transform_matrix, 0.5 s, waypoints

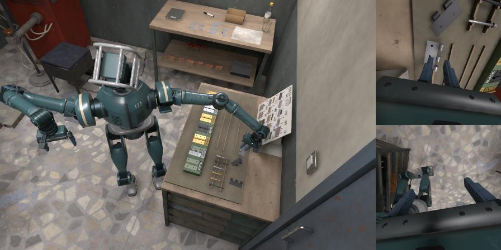R 257 -328 350, 0 0 -100, 0 -100 0, 110. L 334 660 62, -16 -26 -95, -59 -75 30, 23. Base. Camera 980 38 1317, -57 21 -79, 27 96 5
right matrix: 1.000 0.000 0.000 0.257 0.000 -1.000 0.000 -0.328 0.000 0.000 -1.000 0.350; gripper: 0.110
left matrix: 0.792 -0.590 -0.157 0.334 -0.610 -0.750 -0.256 0.660 0.034 0.298 -0.954 0.062; gripper: 0.023
base: 0.000 0.000 0.000

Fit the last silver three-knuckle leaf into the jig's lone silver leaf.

left matrix: 0.791 -0.593 -0.148 0.328 -0.610 -0.753 -0.247 0.654 0.035 0.286 -0.958 0.037
